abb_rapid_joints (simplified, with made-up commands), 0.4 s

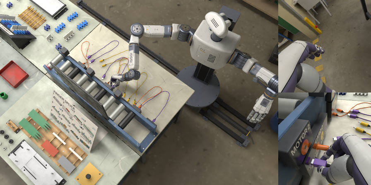R joints 102 62 -115 95 -137 83 -24, 624 -505 56, 59 -13 -79, -20 -98 0, 2, tips 14 36 124, 16 59 126, 7 45 63, -10 43 56, -22 42 51. L joints 129 66 -72 92 91 -110 26, 449 399 418, 0 0 -100, -100 0 0, 96, tips 15 12 123, 21 -106 124, 4 -106 125, -13 -107 122, -28 -104 102. Torso joints 576. Base. Camera 1171 133 1880, -31 -22 -93, -52 85 -3
T_ROB_R: MoveAbsJ [101.5,62.1,-115.0,94.7,-136.8,83.3,-24.3], v10, fine, tool0;
T_ROB_R: g_MoveTo 1.8;
T_ROB_R: Set_thumb [14.3,35.5,123.6];
T_ROB_R: Set_index [15.8,59.4,125.7];
T_ROB_R: Set_middle [6.8,45.3,62.5];
T_ROB_R: Set_ring [-9.8,43.0,56.0];
T_ROB_R: Set_little [-21.6,41.7,51.3];
T_ROB_L: MoveAbsJ [128.5,66.1,-71.8,91.8,91.3,-109.6,26.1], v10, fine, tool0;
T_ROB_L: g_MoveTo 96.0;
T_ROB_L: Set_thumb [15.1,12.0,123.1];
T_ROB_L: Set_index [21.1,-105.7,124.2];
T_ROB_L: Set_middle [4.0,-106.2,125.3];
T_ROB_L: Set_ring [-12.5,-106.9,121.5];
T_ROB_L: Set_little [-28.1,-104.4,102.2];
Set_torso [576.0];
Set_base [0.0,0.0,0.0];

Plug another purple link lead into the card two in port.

T_ROB_R: MoveAbsJ [100.6,59.5,-114.5,91.6,-135.5,84.6,-22.4], v40, fine, tool0;
T_ROB_R: g_MoveTo 0.0;
T_ROB_R: Set_thumb [21.0,69.5,106.5];
T_ROB_R: Set_index [23.0,23.0,105.4];
T_ROB_R: Set_middle [6.6,44.8,62.8];
T_ROB_R: Set_ring [-9.9,43.0,55.5];
T_ROB_R: Set_little [-21.5,41.4,51.0];
T_ROB_L: MoveAbsJ [128.3,65.9,-71.9,91.5,91.1,-109.4,26.0], v10, fine, tool0;
